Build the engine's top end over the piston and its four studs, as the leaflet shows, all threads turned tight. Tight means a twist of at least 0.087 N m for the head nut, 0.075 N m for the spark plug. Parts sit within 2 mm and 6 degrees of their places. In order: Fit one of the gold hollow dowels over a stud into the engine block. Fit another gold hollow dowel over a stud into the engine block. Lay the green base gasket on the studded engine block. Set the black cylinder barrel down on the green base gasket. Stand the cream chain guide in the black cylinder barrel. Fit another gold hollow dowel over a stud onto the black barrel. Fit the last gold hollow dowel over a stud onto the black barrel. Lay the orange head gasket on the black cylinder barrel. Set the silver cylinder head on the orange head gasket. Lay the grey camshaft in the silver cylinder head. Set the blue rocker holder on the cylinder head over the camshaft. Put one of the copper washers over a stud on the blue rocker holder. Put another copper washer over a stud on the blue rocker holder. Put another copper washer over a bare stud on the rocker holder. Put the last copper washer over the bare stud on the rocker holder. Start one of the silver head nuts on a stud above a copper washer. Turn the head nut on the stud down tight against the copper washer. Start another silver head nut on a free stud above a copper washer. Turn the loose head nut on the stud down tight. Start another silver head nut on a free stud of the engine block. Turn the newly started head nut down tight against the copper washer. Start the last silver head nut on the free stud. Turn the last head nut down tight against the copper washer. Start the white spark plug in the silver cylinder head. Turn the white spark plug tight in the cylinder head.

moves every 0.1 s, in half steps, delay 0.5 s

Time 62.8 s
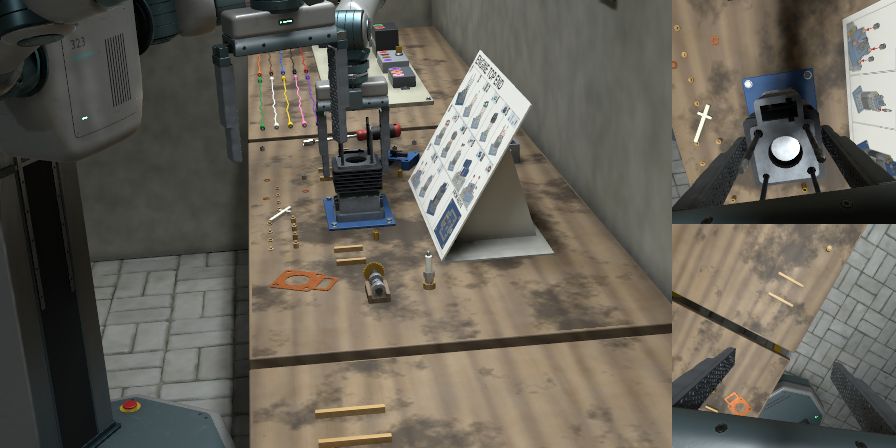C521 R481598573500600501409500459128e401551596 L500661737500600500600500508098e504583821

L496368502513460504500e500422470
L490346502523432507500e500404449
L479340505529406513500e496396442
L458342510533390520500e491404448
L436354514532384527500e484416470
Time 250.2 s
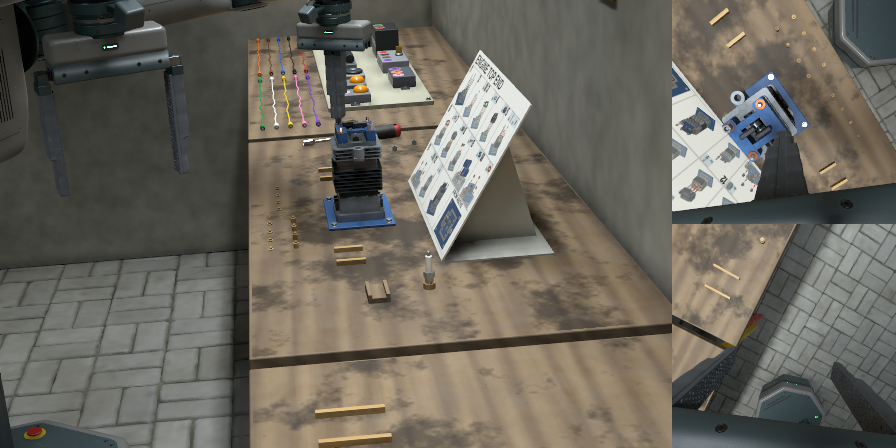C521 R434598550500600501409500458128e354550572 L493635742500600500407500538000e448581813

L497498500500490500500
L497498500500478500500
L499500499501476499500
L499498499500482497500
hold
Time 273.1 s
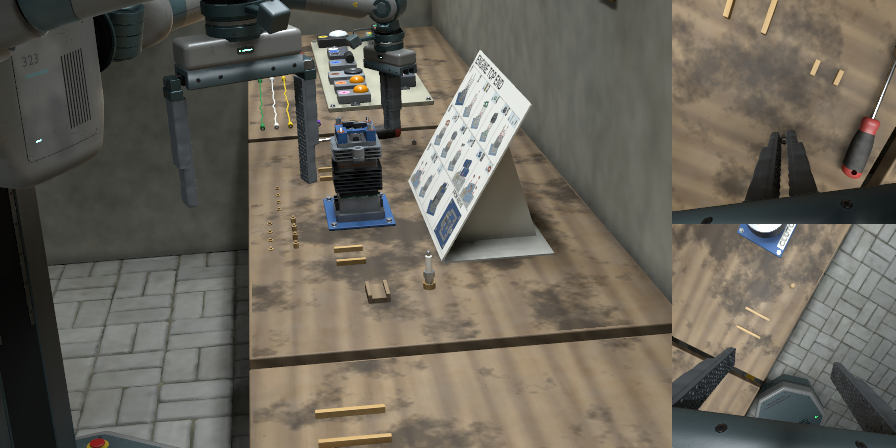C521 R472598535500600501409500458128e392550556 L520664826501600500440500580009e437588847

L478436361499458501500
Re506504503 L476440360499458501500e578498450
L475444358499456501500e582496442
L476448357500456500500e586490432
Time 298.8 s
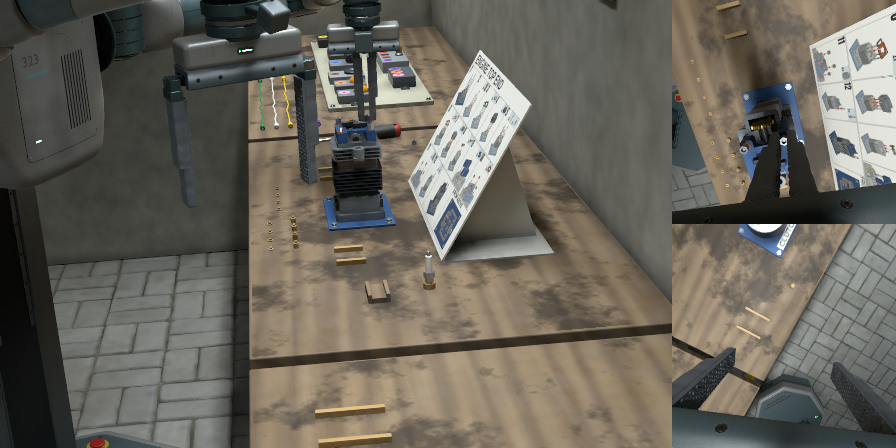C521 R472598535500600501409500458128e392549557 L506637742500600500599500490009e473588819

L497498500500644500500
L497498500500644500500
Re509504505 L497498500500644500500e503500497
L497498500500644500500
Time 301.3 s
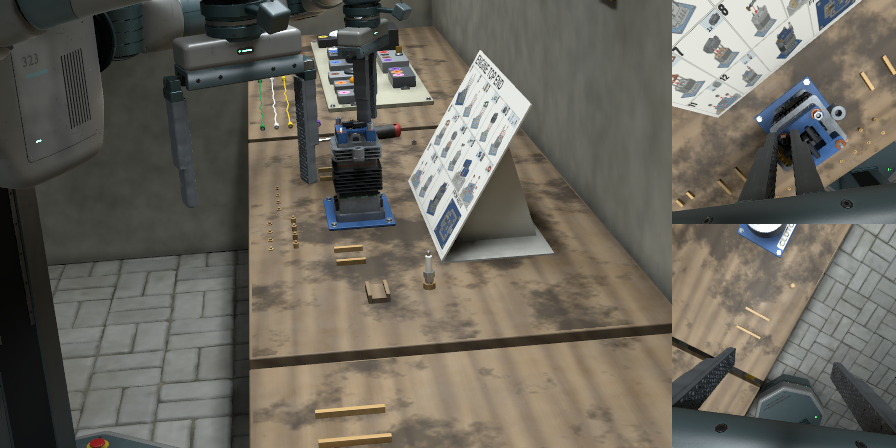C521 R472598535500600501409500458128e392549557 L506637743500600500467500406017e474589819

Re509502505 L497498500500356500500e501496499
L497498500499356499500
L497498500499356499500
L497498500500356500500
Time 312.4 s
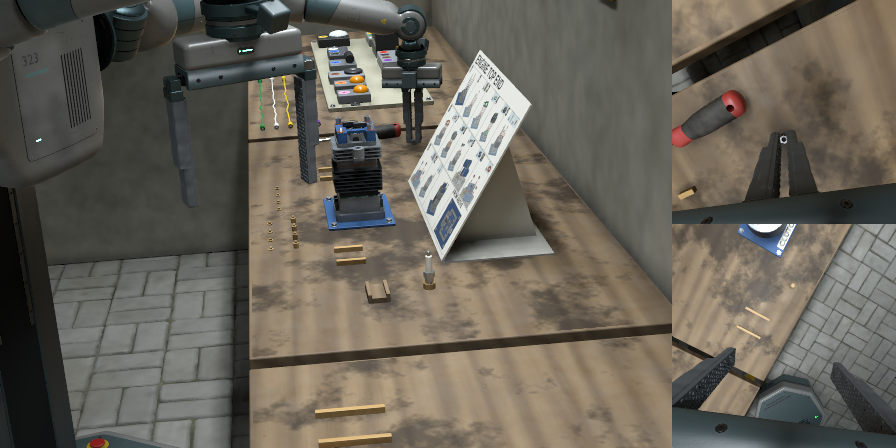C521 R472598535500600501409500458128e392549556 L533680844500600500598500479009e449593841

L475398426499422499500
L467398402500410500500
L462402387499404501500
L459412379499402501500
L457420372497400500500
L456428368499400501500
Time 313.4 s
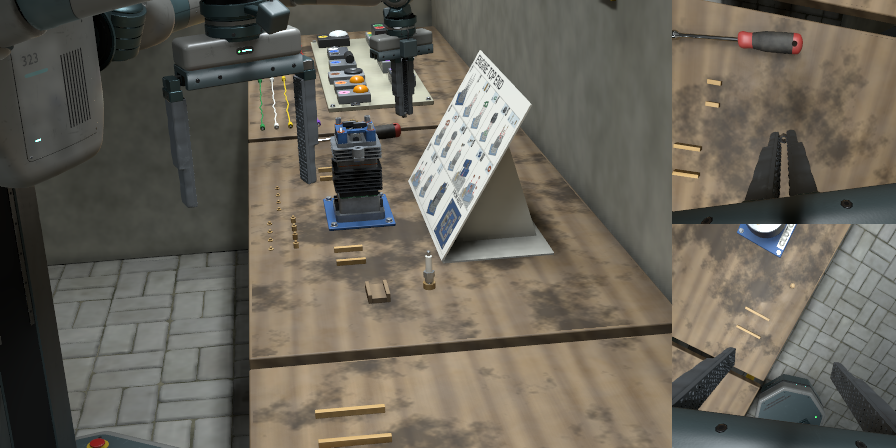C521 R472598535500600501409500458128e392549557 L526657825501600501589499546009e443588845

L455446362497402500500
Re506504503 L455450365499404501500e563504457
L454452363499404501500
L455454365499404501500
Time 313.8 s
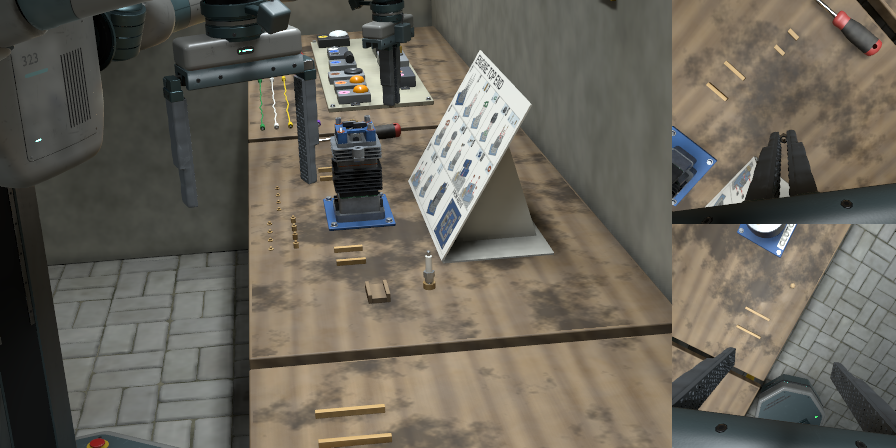C521 R472598535500600501409500458128e392549557 L519646803501600501550499587009e444587844

L454456363499404501500
Re507502504 L454460363499404501500e582480428
L452464359499404501500e579456423
L452466359499402501500e574434419
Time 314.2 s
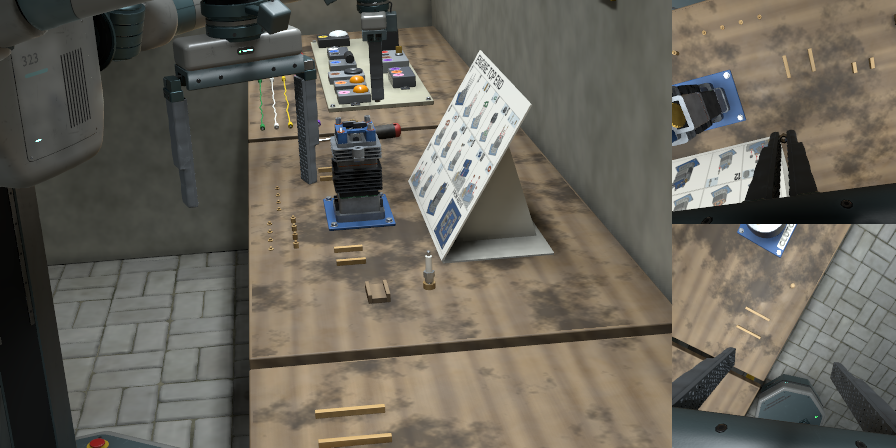C521 R472598535500600501409500458128e392549557 L511637781501600500495500600009e452589839

L454476363500406500500e571440416
L456488376500412500500e565458416
L467510408499434501500e549484434
L479532443497456500500e529502459
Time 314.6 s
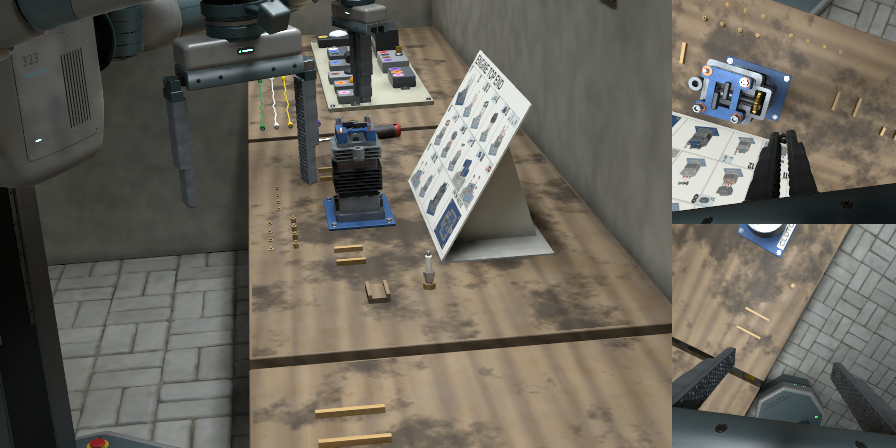C521 R472598535500600501409500458128e392549556 L504630758500600500444500583009e465588829

L489538474497476500500
L494532492
L497518497
L497508500
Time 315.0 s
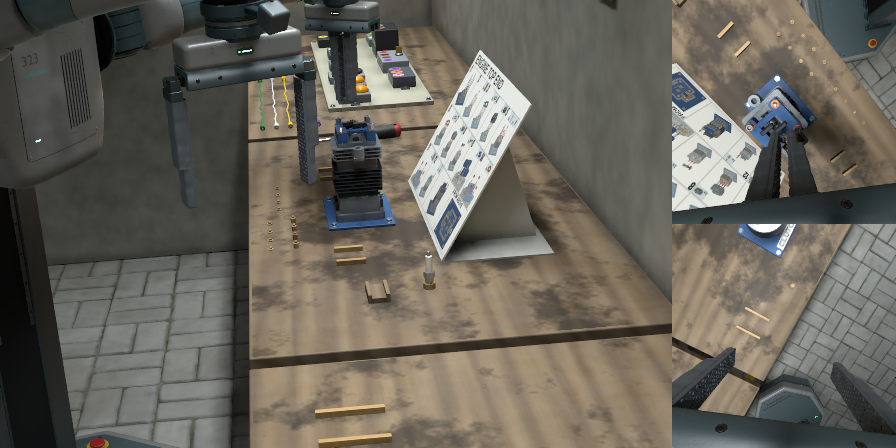C521 R472598535500600501409500458128e392549556 L496626735500600501409500542009e476578815

hold
hold
hold
hold
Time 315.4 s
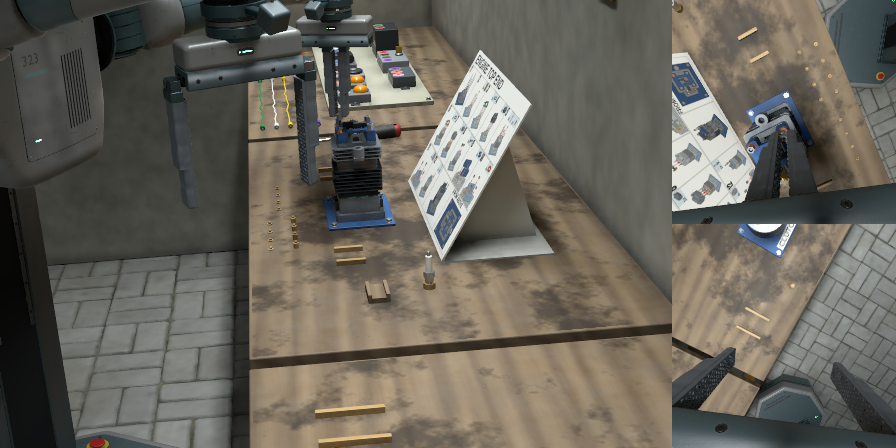C521 R472598535500600501409500458128e392549556 L494631728500600500403500523009e480579810

hold
L499498501
hold
L499500501
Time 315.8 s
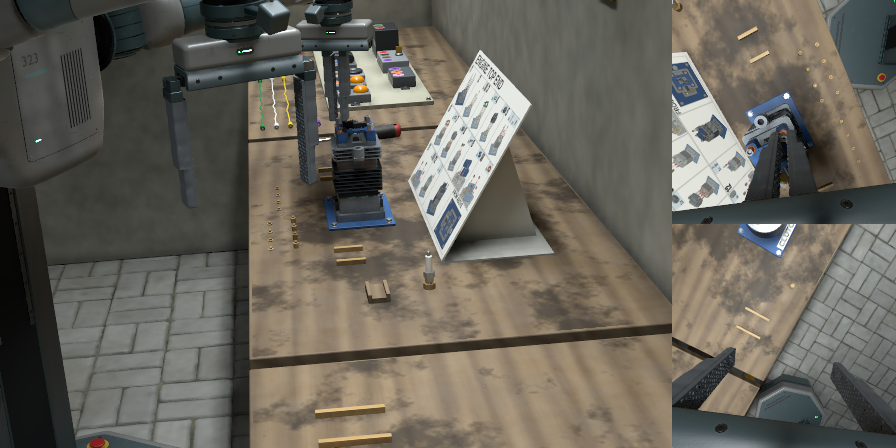C521 R472598535500600501409500458128e392549556 L494632728500600500403500523009e480580811

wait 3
L499502501
L499506501
L499508501
L499510501
L499510501
L499508501
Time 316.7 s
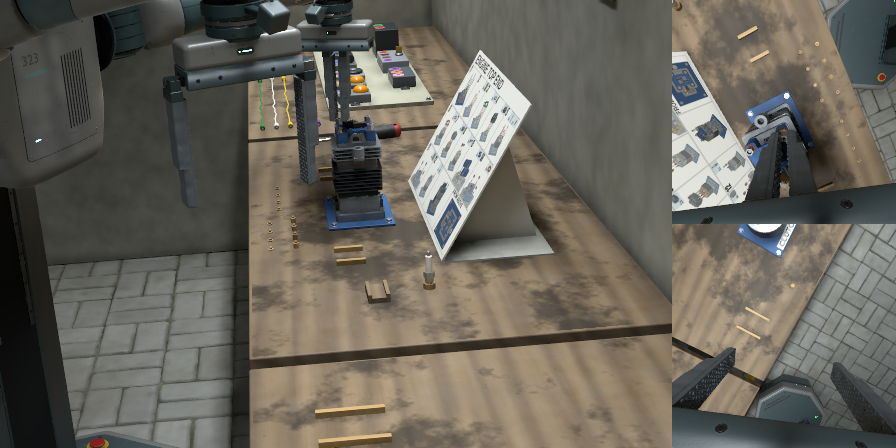C521 R472598535500600501409500458128e392549556 L494632728500600500403500523009e479580811

L497504500
L497502500
hold
hold
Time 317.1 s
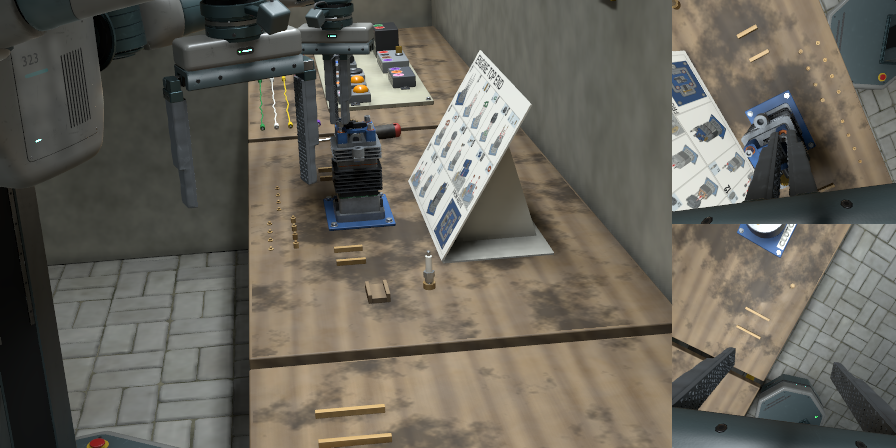C521 R472598535500600501409500458128e392549556 L494634728500600500403500523009e479580811

L497500500500546500500
L497500500500592500500
L497500500500628500500e504504493
L497500500500640500500
L497500500500644500500
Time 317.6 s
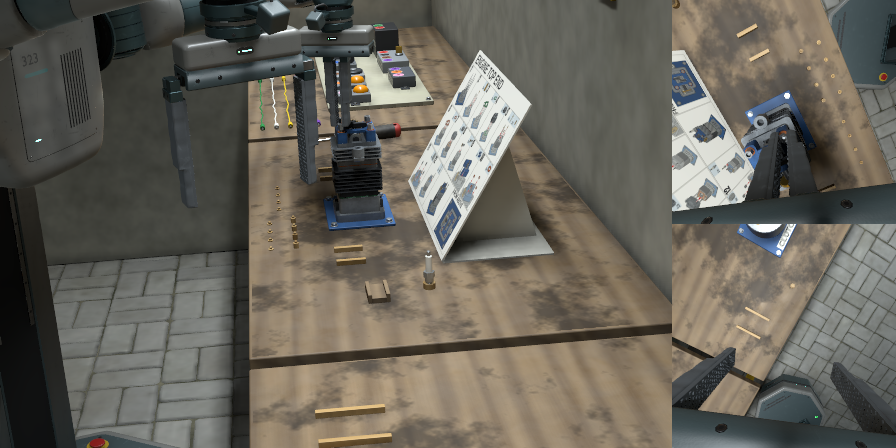C521 R472598535500600501409500458128e392549556 L494635728500600500403500523009e479581811

L497500500500646500500
L497500500500646500500
L497500500501644499500e504504496
L497500500501644499500
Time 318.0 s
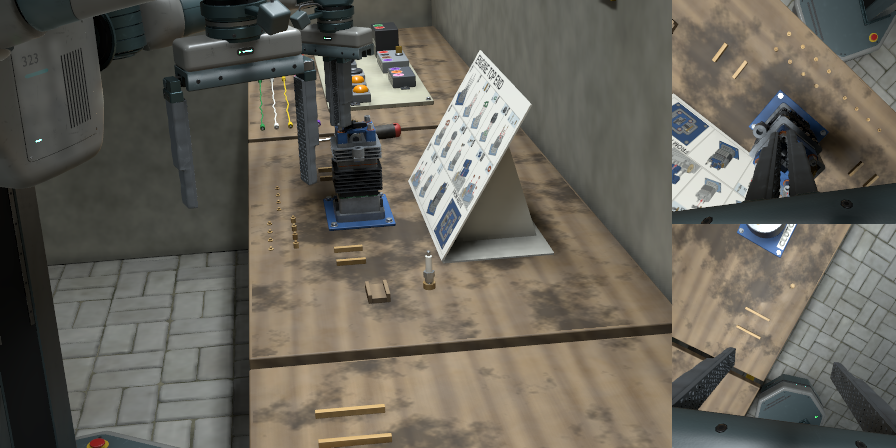C521 R472598535500600501409500458128e392549556 L494635728500600500425500566009e479582811

L496500499500644500500
L496500499500644500500
L496500499500644500500
L496500502500644500500e503504494
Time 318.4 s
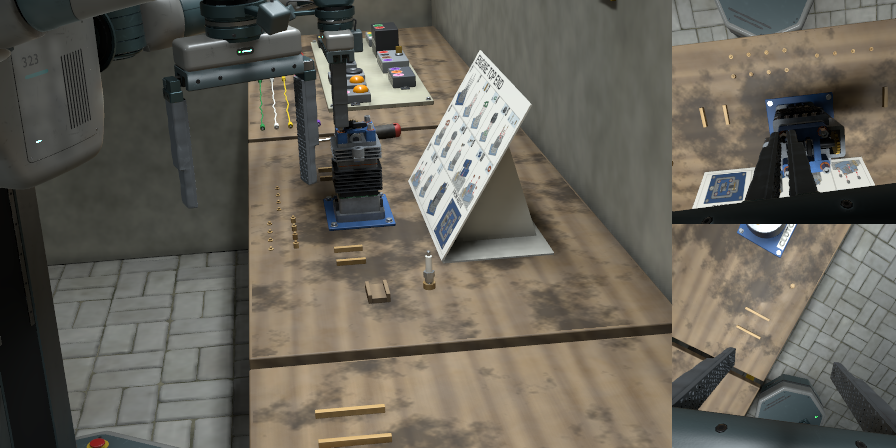C521 R472598535500600501409500458128e392549557 L494635728500600500499500600009e480583811

L496500502500644500500
L496498502500644500500
L496498502500644500500
L496498502501644499500
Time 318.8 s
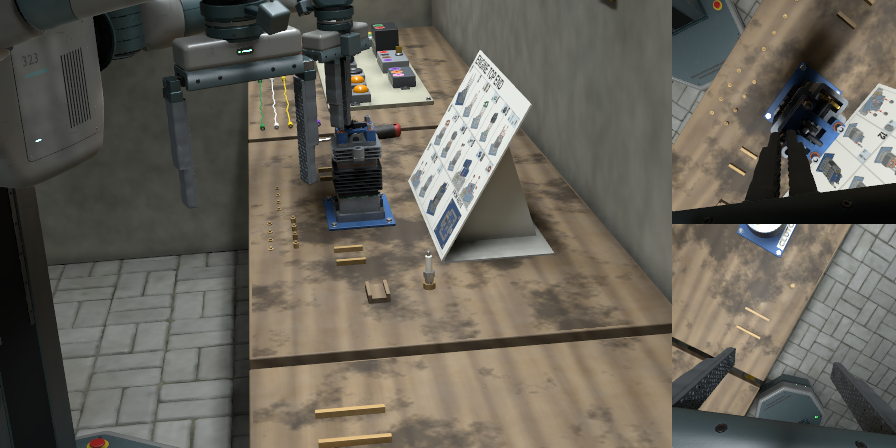C521 R472598535500600501409500458128e392549556 L494635728500600500565500576009e480584810

L496498502501642499500e503502497
L496498502501642499500
L497498503500644500500
L497498503500644500500
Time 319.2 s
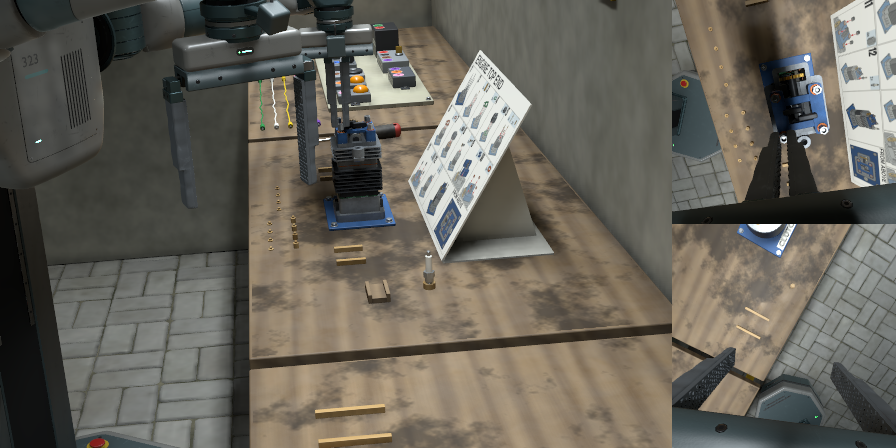C521 R472598535500600501409500458128e392549556 L494635728500600499600500492009e480585810

L497498503500644500500
L497498503500644500500e503504494
L497498503501644499500
L497498503501644499500
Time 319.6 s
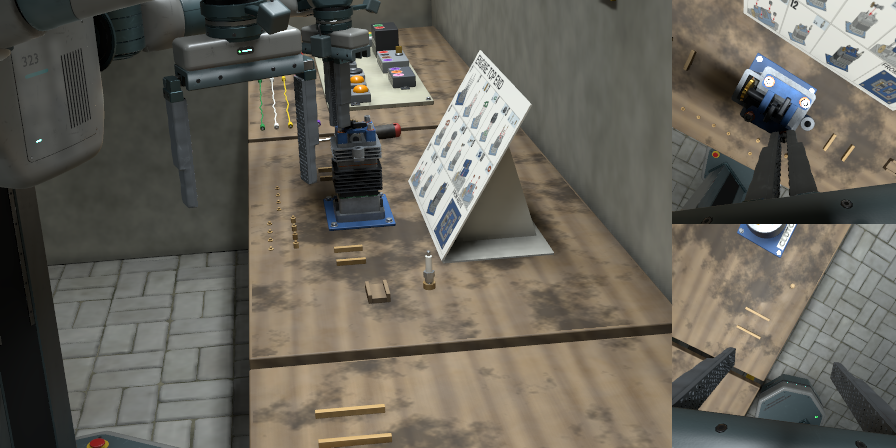C521 R472598535500600501409500458128e392549556 L494635728500600500562499422009e480585810

L499498501501642499500
L499496501500642500500
L499496501500610500500
L499496501500566500500
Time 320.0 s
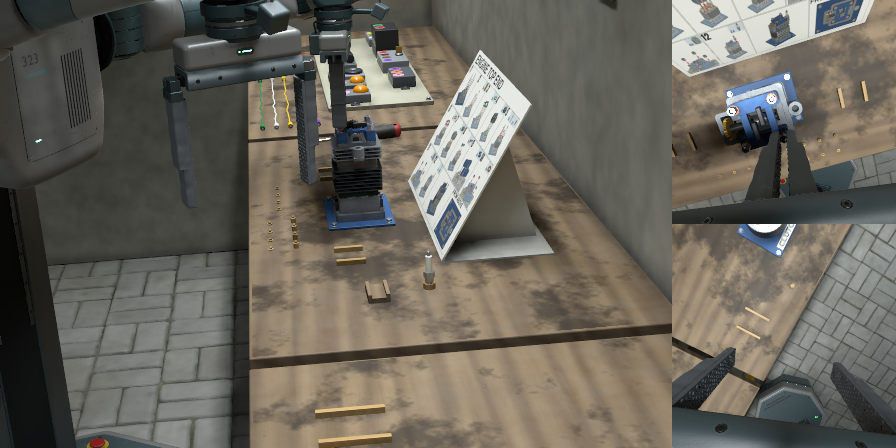C521 R472598535500600501409500458128e392549556 L494635728500600499494499400009e480587810

hold
hold
hold
hold
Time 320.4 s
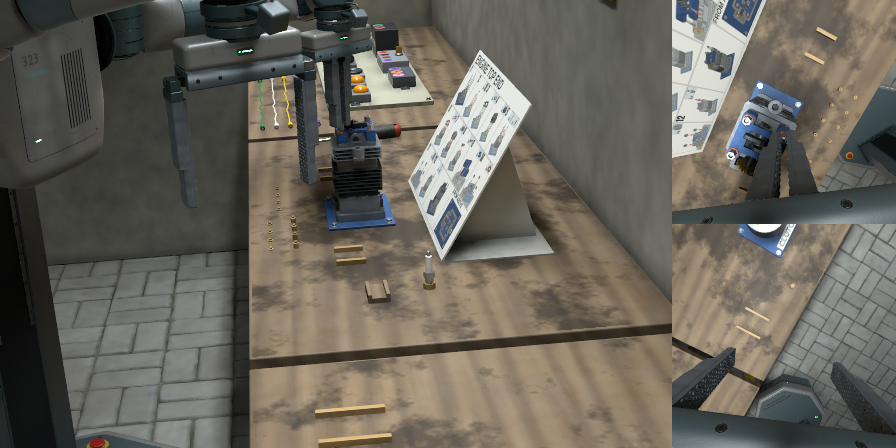C521 R472598535500600501409500458128e392549556 L494635728500600500423500437009e480588810

L497496500500500500510
L497496500500500500508
hold
hold
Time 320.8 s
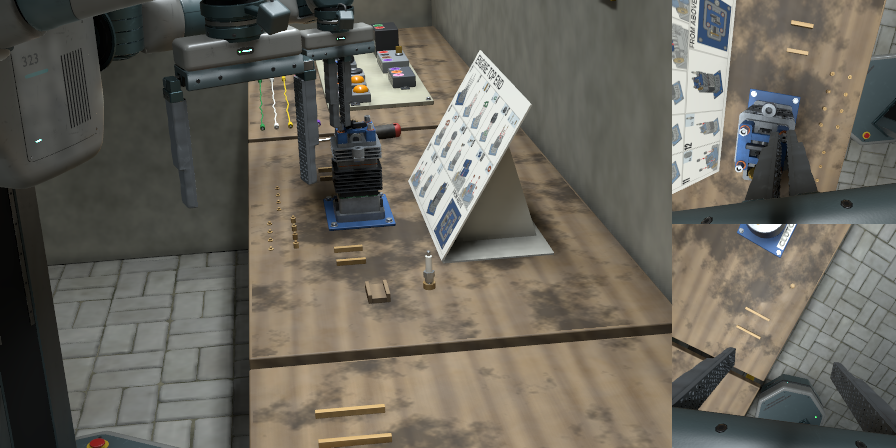C521 R472598535500600501409500458128e392549556 L494635728500600500408500461009e481589810

Re510504504 L499500501500486500500e500484500
L497500500500444500500e497474503
L497500500500402500500
L497498500500372500500
Re507504504 L499498499500360500500e503490497
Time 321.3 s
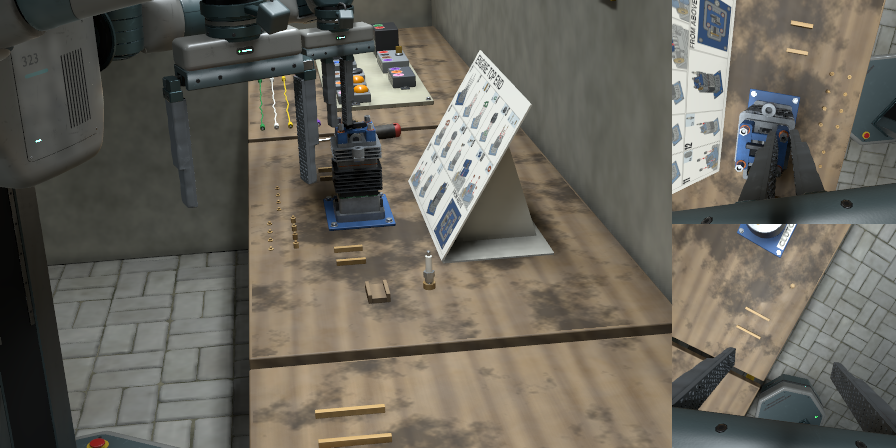C521 R472598535500600501409500458128e392549556 L494635728500600500408499461017e481589810

L499500499500358500500
L499500499500356500500
L497500500500356500500e500492500
L497498500500356500500
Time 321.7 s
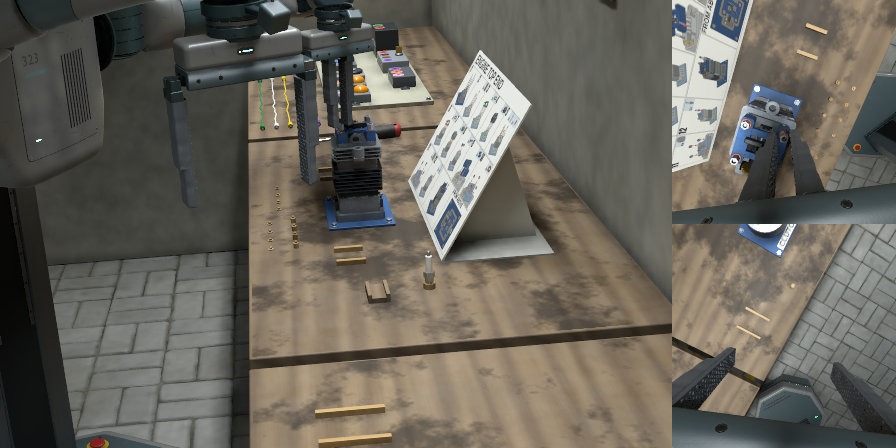C521 R472598535500600501409500458128e392549556 L494635728500600500416499447017e480586810

L497498500500356500500
L499498499500356500500
L499500499500356500500e501492499
L500500500500356500500
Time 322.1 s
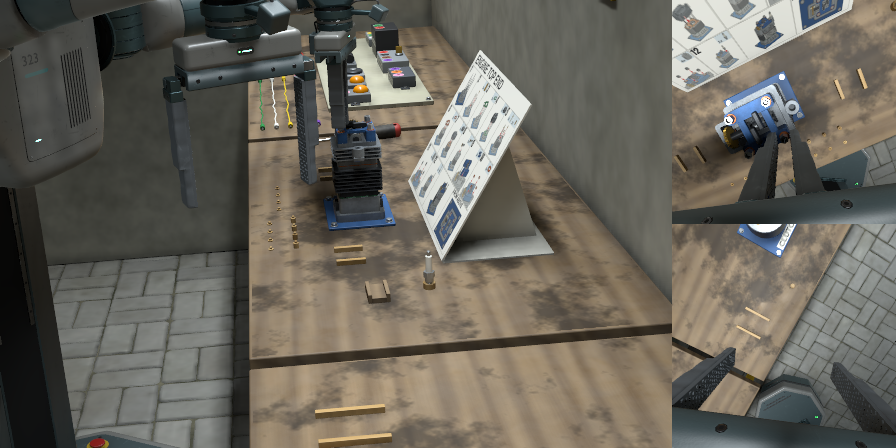C521 R472598535500600501409500458128e392549556 L494635728500600500489500401017e480584810

L499500501500356500500
L497500500500356500500
L497498500499356499500
L497498500499356499500e500490497
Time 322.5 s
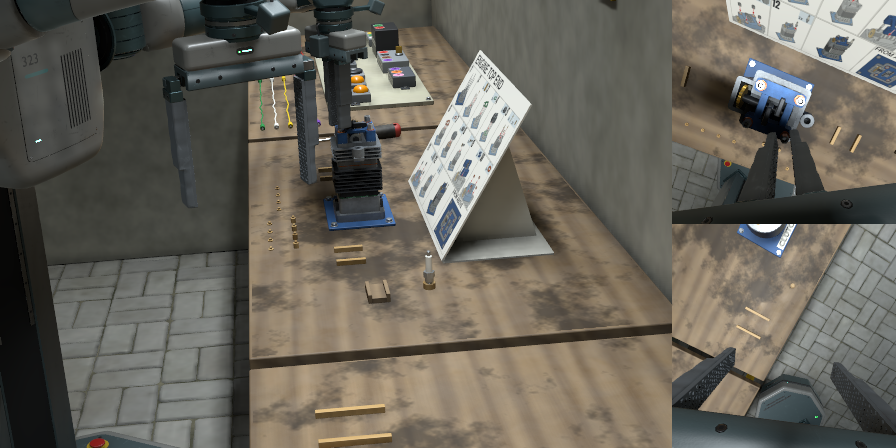C521 R472598535500600501409500458128e392550556 L494635728500600500566500425017e480583810

L499498501500356500500
L499498501500356500500
L497500500500356500500
L497500500500356500500
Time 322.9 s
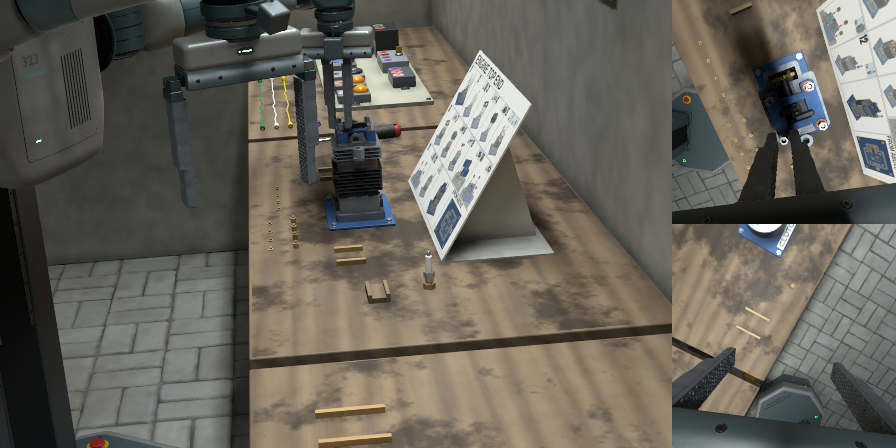C521 R472598535500600501409500458128e392550556 L494636728500600500600500498017e480582811

L497500500500356500500e501494499
L497500500500356500500
L497498500500356500500
L497500500500356500500
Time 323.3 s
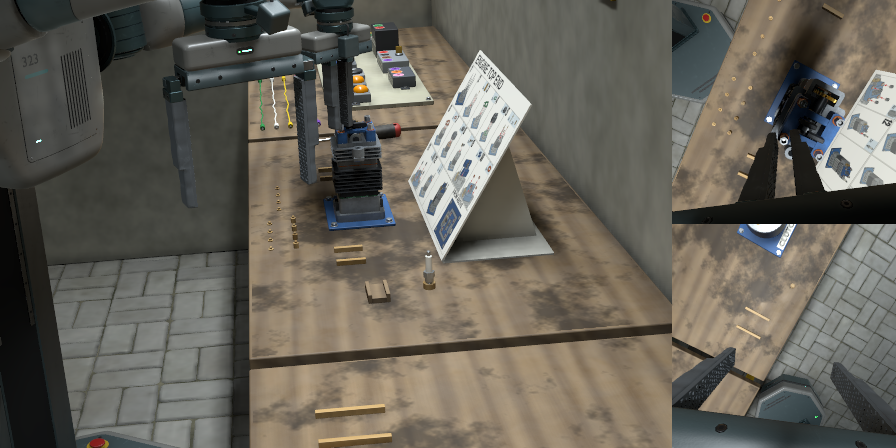C521 R472598535500600501409500458128e392550556 L494636728500600500569500573017e479581811

L499500501500364500500e501492496
L499500501500402500500
L499498501500446500483
hold
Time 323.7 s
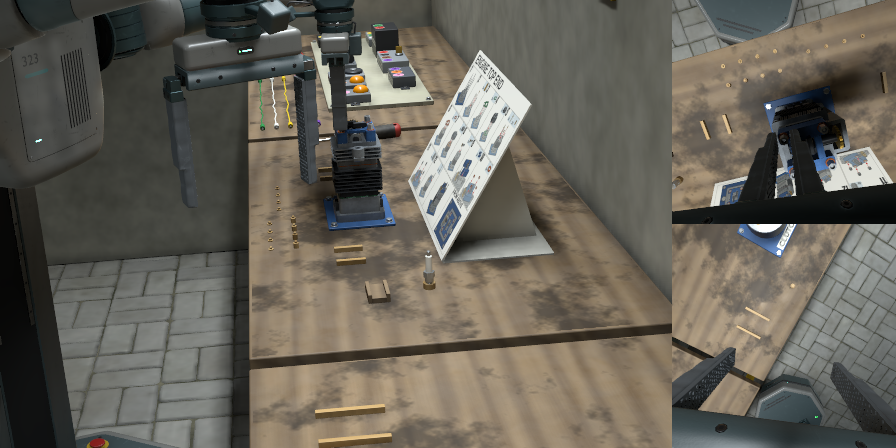C521 R472598535500600501409500458128e392549556 L494636728500600500493500600017e479580811

hold
hold
L497498500500508500500
L497498500500548500500
